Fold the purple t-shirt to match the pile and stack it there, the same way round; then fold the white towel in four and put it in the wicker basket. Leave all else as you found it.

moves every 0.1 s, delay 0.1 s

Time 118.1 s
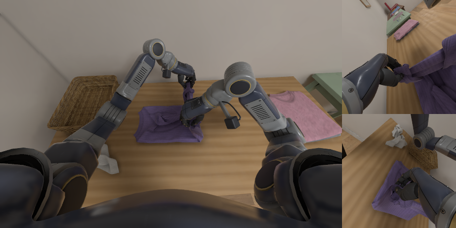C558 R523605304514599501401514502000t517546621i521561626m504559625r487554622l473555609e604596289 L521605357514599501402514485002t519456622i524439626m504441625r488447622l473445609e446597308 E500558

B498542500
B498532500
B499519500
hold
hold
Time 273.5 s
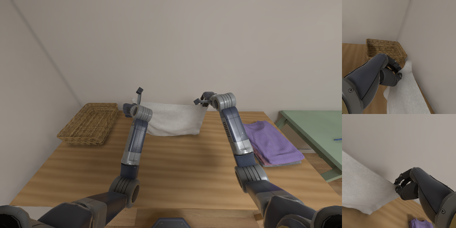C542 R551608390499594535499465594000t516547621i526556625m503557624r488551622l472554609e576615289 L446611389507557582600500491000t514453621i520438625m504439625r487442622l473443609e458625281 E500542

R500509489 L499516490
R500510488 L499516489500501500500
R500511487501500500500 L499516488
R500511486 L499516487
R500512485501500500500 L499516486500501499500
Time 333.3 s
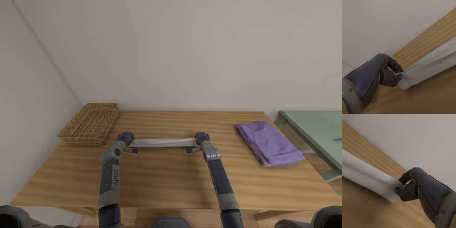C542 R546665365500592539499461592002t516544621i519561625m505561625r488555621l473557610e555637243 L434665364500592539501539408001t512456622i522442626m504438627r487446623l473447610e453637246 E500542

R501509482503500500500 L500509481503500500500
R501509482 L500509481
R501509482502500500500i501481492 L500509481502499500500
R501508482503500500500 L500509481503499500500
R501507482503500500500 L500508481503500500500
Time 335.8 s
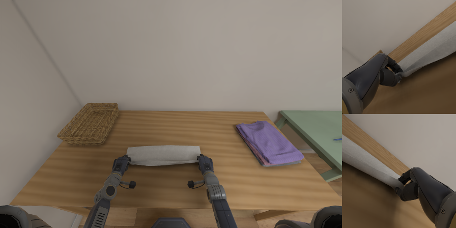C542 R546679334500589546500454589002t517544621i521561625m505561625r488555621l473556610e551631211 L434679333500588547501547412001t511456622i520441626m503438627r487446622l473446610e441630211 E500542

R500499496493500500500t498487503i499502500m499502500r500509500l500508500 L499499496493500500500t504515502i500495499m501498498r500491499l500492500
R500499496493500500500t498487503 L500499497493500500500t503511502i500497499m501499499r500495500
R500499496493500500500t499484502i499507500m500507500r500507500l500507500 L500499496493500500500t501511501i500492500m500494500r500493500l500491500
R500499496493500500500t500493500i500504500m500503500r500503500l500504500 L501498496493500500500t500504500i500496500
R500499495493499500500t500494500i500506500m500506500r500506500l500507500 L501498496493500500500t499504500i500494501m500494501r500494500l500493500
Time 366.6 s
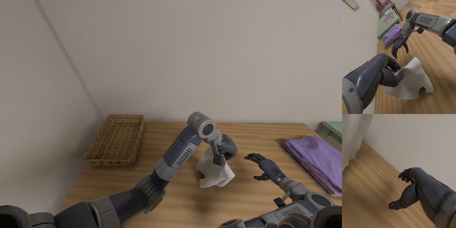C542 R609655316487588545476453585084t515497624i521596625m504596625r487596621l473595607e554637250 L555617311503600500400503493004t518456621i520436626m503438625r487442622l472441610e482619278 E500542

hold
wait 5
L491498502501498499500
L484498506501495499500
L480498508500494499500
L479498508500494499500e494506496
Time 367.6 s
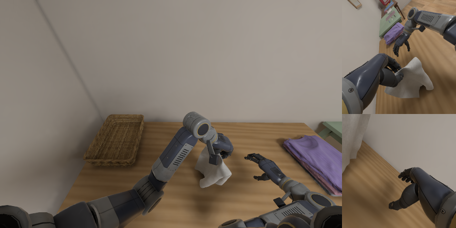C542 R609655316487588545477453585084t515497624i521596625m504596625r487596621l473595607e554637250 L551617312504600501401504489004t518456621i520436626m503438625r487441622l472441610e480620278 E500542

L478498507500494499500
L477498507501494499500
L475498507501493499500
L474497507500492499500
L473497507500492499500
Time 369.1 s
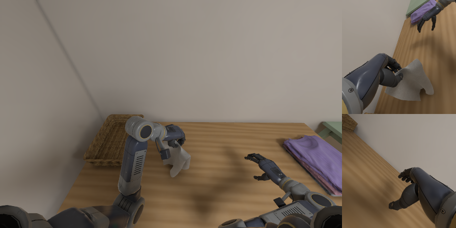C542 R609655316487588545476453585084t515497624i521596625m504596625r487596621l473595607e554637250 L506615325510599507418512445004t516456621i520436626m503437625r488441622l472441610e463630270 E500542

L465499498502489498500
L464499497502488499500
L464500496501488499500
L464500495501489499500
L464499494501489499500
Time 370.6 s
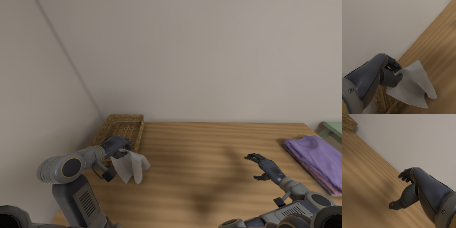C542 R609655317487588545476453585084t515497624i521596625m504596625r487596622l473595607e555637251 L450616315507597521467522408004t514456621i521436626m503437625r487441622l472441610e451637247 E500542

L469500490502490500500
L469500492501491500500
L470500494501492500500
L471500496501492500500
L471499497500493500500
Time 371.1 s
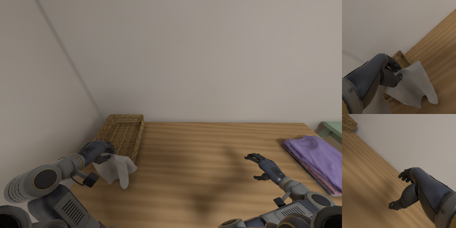C542 R609655317487588545476453585084t515497624i521596625m504596625r487596622l473595607e555637251 L433616311504597525483525405004t514456621i521436626m503437625r487440622l472441610e451637245 E500542

L471499498500494500500
L473500498501494500500
L474500498501494501500
L475499499500494501500
L476499500500495500500e496497519
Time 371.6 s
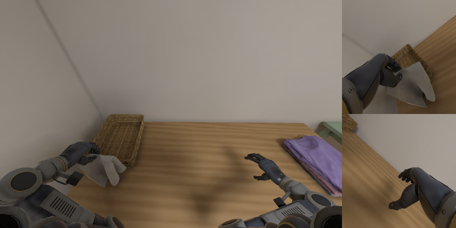C542 R609655317487588545476453585084t515497624i521596625m504596625r487596622l473595607e555637251 L418616311501597526494526404004t514456621i521436626m503437625r487440622l472441610e450637252 E500542

L477499500500495500500e497497517
L480500500500495500500e496497512
L488500500e497499506
L496499499e499500502
hold
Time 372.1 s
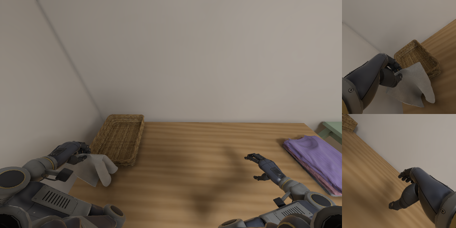C542 R609655316487588545476453585084t515497624i521596625m504596625r487596622l473595607e555637250 L409616311500597526501526403004t513456621i521437626m503437625r487440623l472441610e447635259 E500542

hold
hold
hold
hold
L501499499
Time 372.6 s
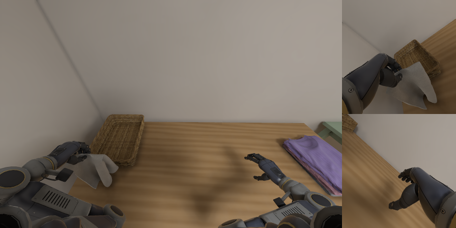C542 R609655316487588545476453585084t515497624i521596625m504596625r487596622l473595607e555637251 L409616311499597526501526403004t513456621i521437626m503437625r487440623l472441610e447635259 E500542

hold
hold
hold
hold
hold
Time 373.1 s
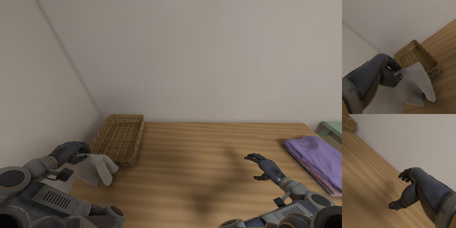C542 R609655317487588545476453585084t515497624i521596625m504596625r487596621l473595607e555637251 L409616311499597526501526403004t513456621i521437626m503437625r487440623l472441610e447635259 E500542

hold
hold
hold
hold
hold
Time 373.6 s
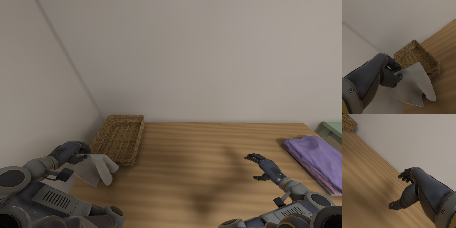C542 R609655317487588545476453585084t515497624i521596625m504596625r487596622l473595607e555637251 L409616311499597526501526403004t513456621i521437626m503437625r487440623l472441610e447635259 E500542

hold
hold
hold
hold
hold
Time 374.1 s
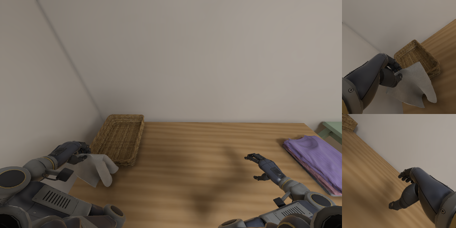C542 R609655317487588545476453585084t515497624i521596625m504596625r487596622l473595607e555637251 L409616311499597526501526403004t513456621i521437626m503437625r487440623l472441610e447635259 E500542

hold
hold
hold
hold
hold
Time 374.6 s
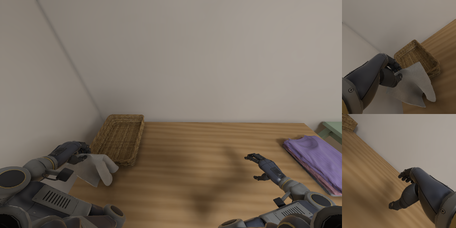C542 R609655317487588545476453585084t515497624i521596625m504596625r487596622l473595607e555637251 L409616311499597526501526403004t513456621i521437626m503437625r487440623l472441610e447635259 E500542

hold
hold
hold
hold
Li499521492
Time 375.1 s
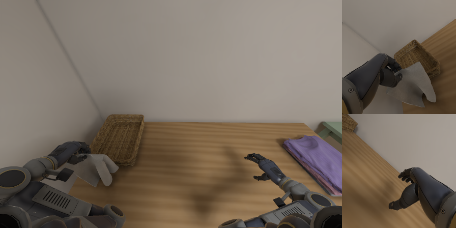C542 R609655317487588545476453585084t515497624i521596625m504596625r487596622l473595607e555637251 L409616311499597526501526403004t513456621i521437626m503437625r487440623l472441610e447635259 E500542

hold
Li500521492
hold
hold
hold
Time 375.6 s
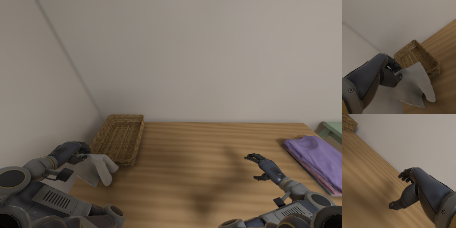C542 R609655317487588545476453585084t515497624i521596625m504596625r487596622l473595607e555637251 L409616311499597526501526403004t514456621i521437626m504437625r487440623l472441610e447635259 E500542

Lt505474486
hold
hold
Lr500504499 B502500500
B511500500
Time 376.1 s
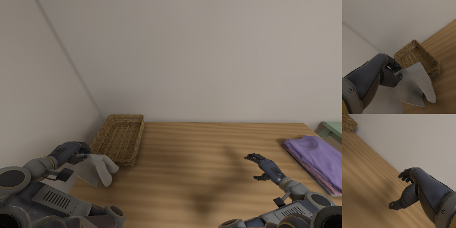C542 R609655317487588545476453585084t515497624i521596625m504596625r487596622l473595607e555637251 L409616311499597526501526403004t514456621i521437626m504437626r487440623l472441610e447635259 E500542

B523500500
B527500500
L500502506 B521500500
hold
hold
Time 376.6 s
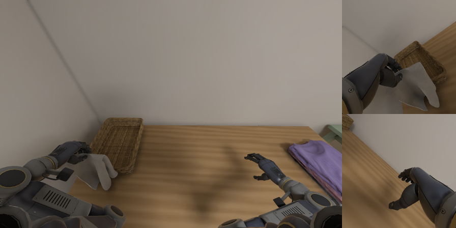C543 R609656316487589545476454585084t515497624i521596625m504596625r487596621l473595607e555637247 L409617311499597525501525403004t514456621i521437626m504437626r487440623l472441610e447635256 E500542

hold
hold
hold
L500501506500500500500
hold
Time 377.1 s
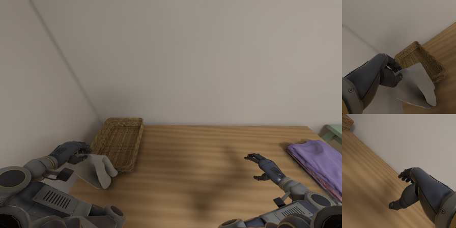C542 R609655317487588545476453585084t515497624i521596625m504596625r487596621l473595607e555637251 L409616312499597526501526403004t514456621i521437626m504437626r487440623l472441610e447635260 E500542

hold
hold
hold
hold
hold
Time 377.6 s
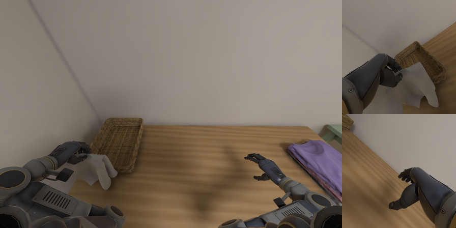C542 R609655317487588545476453585084t515497624i521596625m504596625r487596622l473595607e555637251 L409616312499596526501526404004t514456621i521437626m504437626r487440623l472441610e447635259 E500542

hold
L500499505
R500499499 L500499509499500500500
L500500512498500500500
L499501513498500500500
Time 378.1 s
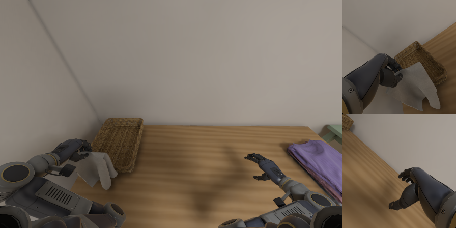C542 R609655317487588545476453585084t515497624i521596625m504596625r487596622l473595607e555637251 L409616315500597525501525403004t514456621i521437626m504437626r487440623l472441610e447635261 E500542

L499501515498500500500
L500501515498499500500
L500502516498500500500l500501500
L500503516498500500500
L500504517498500500500
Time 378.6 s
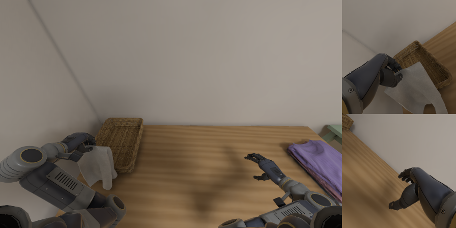C542 R609655317487588545476453585084t515497624i521596625m504596625r487596622l473595607e555637251 L409618323500598520501520402004t514456621i521437626m504437626r487440623l472442610e446633266 E500542

L500505518497500500500
L499505518497500500500
L499505518498499500500
L500506518498499501500m501511495
L500508518497500501500
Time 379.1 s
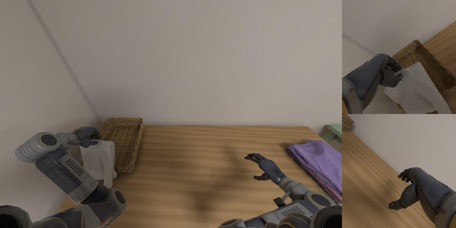C542 R609655317487588545476453585084t515497624i521596625m504596625r487596622l473595607e555637250 L409621334500599515502515401004t514456621i521437626m504437626r487440623l472442610e446631270 E500542

L500509517497500500500
L500511517497500500500
L500514516497500500500
L499515516498500500500
L499516515498500500500
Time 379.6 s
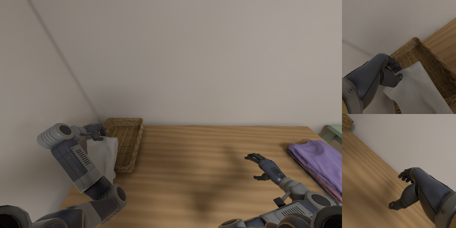C542 R609655316487588545476453585084t515497624i521596625m504596625r487596622l473595607e555637250 L409628343500600508501508400004t514456621i521437626m504437625r487441623l472442610e446630274 E500542

L500516514498500500500
L500516514498500500500
L500515513498500500500
L500515512498499500500
L500515512
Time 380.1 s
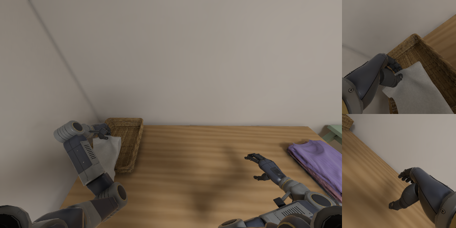C542 R609655316487588545476453585084t515497624i521596625m504596625r487596622l473595607e555637250 L409637351500600503501503400004t514456622i521437626m504437625r487441623l472442610e446629275 E500542

L500514511499500501500
L500514510
L500513509499500500500
L500513508
L499512507
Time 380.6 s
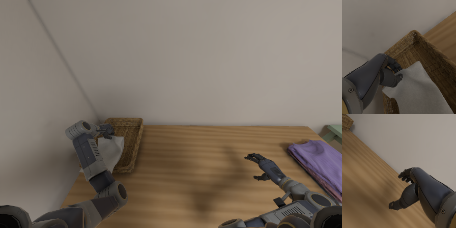C542 R609655316487588545476453585084t515497624i521596625m504596625r487596622l473595607e555637250 L409645357500600501501501400005t514457622i521438625m504437625r487441623l472442610e446629276 E500542

L499510505
L500506502500500500500m500511496
hold
hold
hold
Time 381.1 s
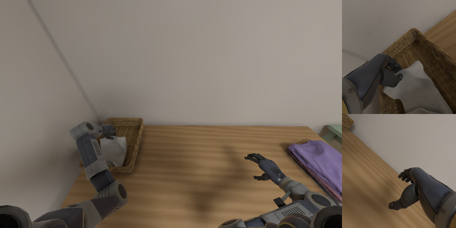C542 R609655316487588545476453585084t515497624i521596625m504596625r487596621l473595607e555637250 L409649360500600501501501400004t514457622i521438625m504437625r487441623l472442610e446629276 E500542

hold
hold
Li499521492
hold
L500500502499500500500
L500501505t504472485i497520492m501511495
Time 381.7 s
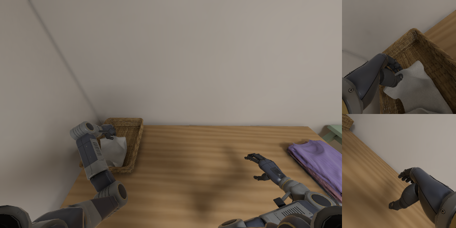C542 R609655316487588545476453585084t515497624i521596625m504596625r487596621l473595607e555637250 L409649360500600501501501400004t515457622i523438626m504437626r487441623l472442610e446629276 E500542

L500502508r501503499
L500503509
L499503510499500501500
L500504510
L500504511
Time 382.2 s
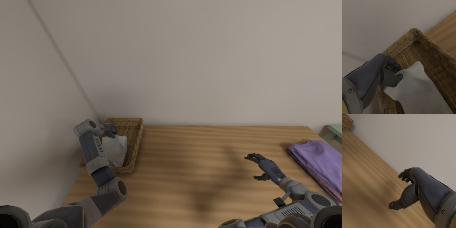C542 R609655316487588545476453585084t515497624i521596625m504596625r487596622l473595607e555637250 L408651364500600499501499400004t515457622i522438626m504438625r487442622l472442610e446627279 E500542

L500505511499499500500
L500506511
L500507512499500500500
L500508512
L500508512
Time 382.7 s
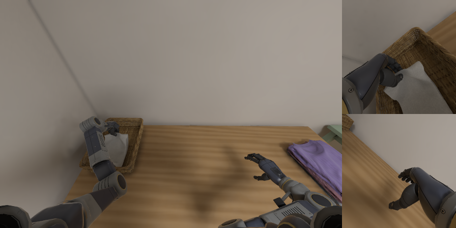C542 R609655316487588545476453585084t515497624i521596625m504596625r487596621l473595607e555637250 L409654371500600496501496400004t515457622i522438626m504438625r487442622l472442610e444624284 E500542

L501509511499500500500
L501509511
L501511511499500500500
L501511511
L501512511499500500500
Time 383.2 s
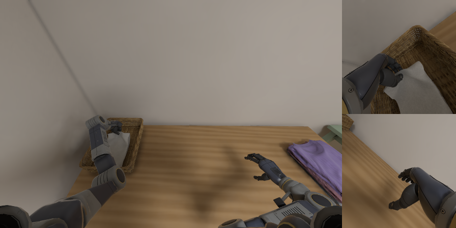C542 R609655316487588545476453585084t515497624i521596625m504596625r487596621l473595607e555637250 L409660378500600494501494400004t515457622i522438626m504438625r487442622l472442610e443621288 E500542

L501512510
L501512509i498521492
L500510509499499501500
L500510508
L501510508499500500500m500511496r500503499l500501500
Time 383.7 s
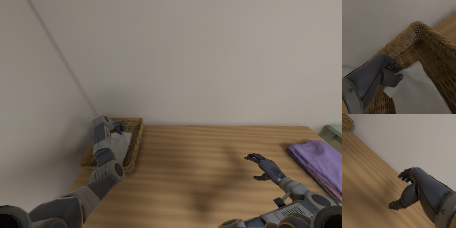C542 R609655316487588545476453585084t515497624i521596625m504596625r487596622l473595607e555637250 L409667384500600492501492400004t515457622i521438626m504438625r487442622l472442610e441617292 E500542

L501510507
L500508507499500500500
L500508506t505471485
L500507505
L501507504500500500500
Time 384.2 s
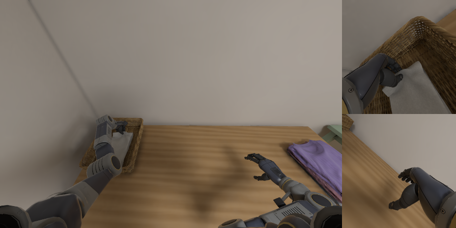C542 R609655316487588545476453585084t515497624i521596625m504596625r487596621l473595607e555637250 L410672388500599490501490401004t515457622i520438626m503438625r487442622l472443609e438612296 E500542

L501506503t505471484i500522491m501511495r500503499
L500503502m501512495
L500501500
hold
hold
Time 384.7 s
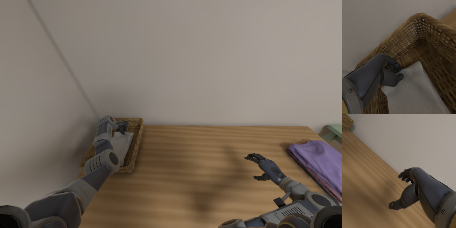C542 R609655316487588545476453585084t515497624i521596625m504596625r487596622l473595607e555637250 L410675390500599490501490401004t516457622i523438626m504438626r487443622l472443609e437609299 E500542

L500500501l500501500
L500500502499500500500t503476488i497519493m501510496r501502499l500499500
L500499503t500491496i497511496m501506498r501499499l500497500
L500499503t499507501i498502499m500501499r501496499l500494500
L500499503t499513502i499498499m500498499r500494499l500493500
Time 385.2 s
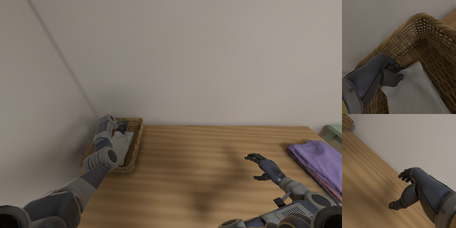C542 R609655316487588545476453585084t515497624i521596625m504596625r487596622l473595607e555637250 L410676391500599489501489401006t516459623i522438626m504438626r487441622l472441609e436607300 E500542

L500499503i500499499m500499499
L500499502t499513501i500495500m500494500r500494500l500493500
L500499502m500496500r500496500
L500499502t500511499i500494500m500494500r500494500l500493500
L500499502t500502500i500497500m500497500r500497500l500496500
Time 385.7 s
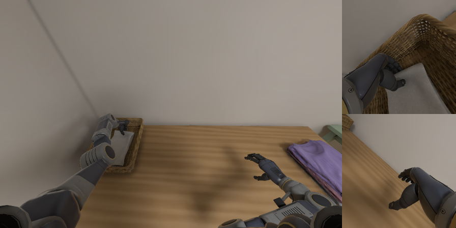C542 R609655316487588545476453585084t515497624i521596625m504596625r487596622l473595607e555637250 L410676393500599489501489401028t515476625i521433625m504433625r487433621l472431610e434604302 E500542

L500498503t500502500i500495500m500495500r500494500l500494500
L500498502t500501500i500495500m500495500r500495500l500495500
L500494502t500502500r500496500
L500491502t500503500i500497500m500497500r500497500l501497500
L500487501501500500500i500497500m500497500r500497500
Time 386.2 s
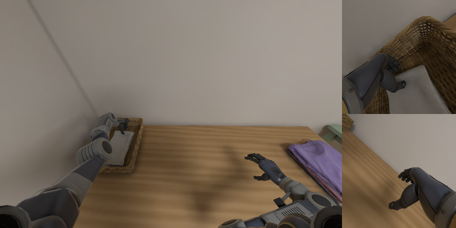C542 R609655316487588545476453585084t515497624i521596625m504596625r487596622l473595607e555637250 L410674396500599489501489401039t515480624i521426625m504426625r487426621l472424610e432599305 E500542

L500484499502500500500t500503500i500496500m500496500r500497500l500497500
L501481497503500500500
L501477496503500500500t501503500i500497500m500497500r500497500l500497500
L501475492502500500500
L500473490502500500500t500504500i500497500m500498500r500497500l500497500e512511494
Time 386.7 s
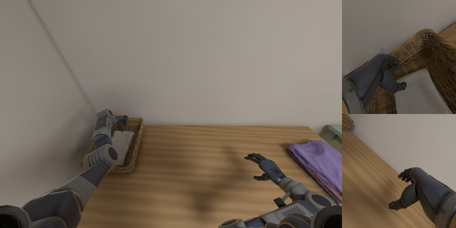C542 R609655316487588545476453585084t515497624i521596625m504596625r487596622l473595607e555637250 L410664395500600493501493400048t515484624i521421625m504421625r487421621l472419610e436605302 E500542

L500472486502500500500t500503500
L498472483502500500500t500503500i500497500m500497500r500497500l500497500
L497474479t500502500
L497475475501500499500t500503500i500497500m500497500r500497500l500497500
L496477471502500499500
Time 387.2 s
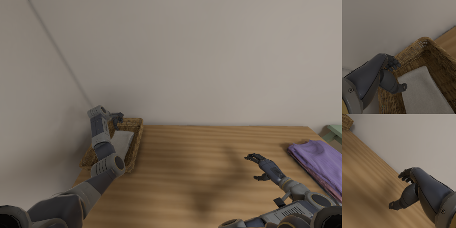C542 R609655316487588545476453585084t515497624i521596625m504596625r487596622l473595607e555637250 L409650387499600497502497400056t515488624i521418625m504418625r487417621l472415610e442613296 E500542

L495479468502500500500t500503500i500497500m500497500r500497500l500497500
L494482466
L494484466
L492488466
L492491468
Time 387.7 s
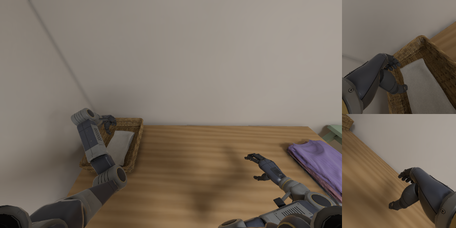C542 R609655316487588545476453585084t515497624i521596625m504596625r487596621l473595607e555637250 L406639370499600500502500400062t515491624i521414625m504415625r487414621l472411609e444621288 E500542

L494494471
L495496476
L497498486
hold
hold
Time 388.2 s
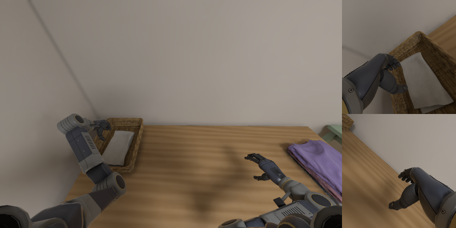C542 R609655316487588545476453585084t515497624i521596625m504596625r487596621l473595607e555637251 L404637358500600500502500400062t515492624i521414625m504415625r487414621l472411609e444625283 E500542

hold
L501508500
L501518501
L502525502
L502527503500501500500
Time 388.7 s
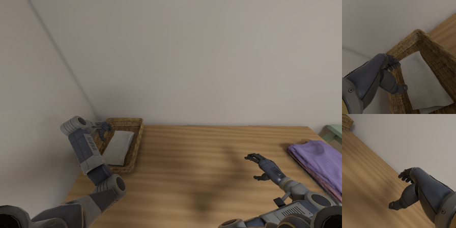C542 R609655316487588545476453585084t515497624i521596625m504596625r487596622l473595607e555637250 L404643359500600499502499400062t515492624i521414625m504415625r487414621l472411609e444626281 E500542

L502530504
L502532505
L503532506500500500500
L502531507499500500500
L502529508
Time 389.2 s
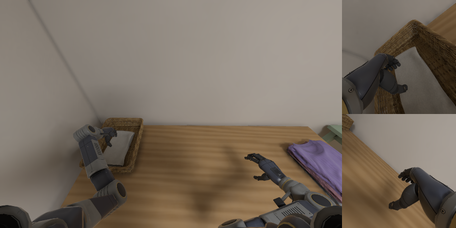C542 R609655316487588545476453585084t515497624i521596625m504596625r487596622l473595607e555637250 L405660362500600498501498400062t515492624i521414625m504415625r487414621l472411609e445628277 E500542

L502526508
L502522508500500500500
L501518507
L500513506
L500508507
